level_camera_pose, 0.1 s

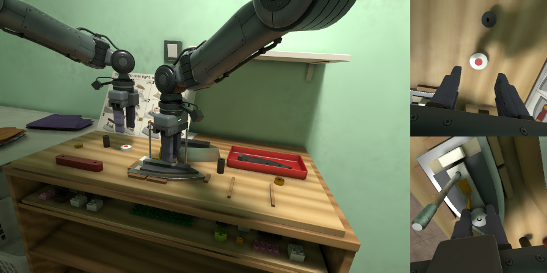R -79 248 560, 1 100 0, 46 0 89, 24. L -257 215 706, 0 100 0, 24 0 97, 52. Base. Camera 321, 2 31 95, 100 -7 0
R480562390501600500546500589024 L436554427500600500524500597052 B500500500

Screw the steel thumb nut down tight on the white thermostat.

R480562390500600500578500563000
